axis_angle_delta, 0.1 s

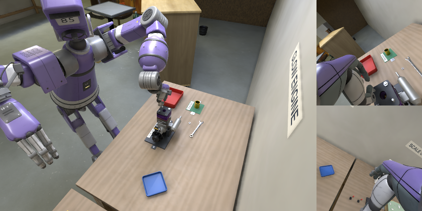R 447 -381 385, 0 0 -100, 100 0 0, 96, tips 15 -12 123, 21 106 124, 4 106 125, -13 107 122. L 469 129 182, 0 0 -100, 25 -97 0, 3, tips 18 -34 107, 18 -60 108, 6 -43 73, -10 -40 65. Base. Camera 876 -425 796, -46 58 -68, 79 61 -1

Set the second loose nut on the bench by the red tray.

right position: 0.0 0.0 0.0
left position: -0.1 0.1 0.1; rotation: 0.00 0.00 -1.00 20.0; gripper: 0.7; thumb: 0.0 0.2 -0.1; index: -0.1 -0.3 0.0; middle: 0.0 0.0 0.1; ring: 0.0 0.0 0.1
base: 0.0 0.0 0.0
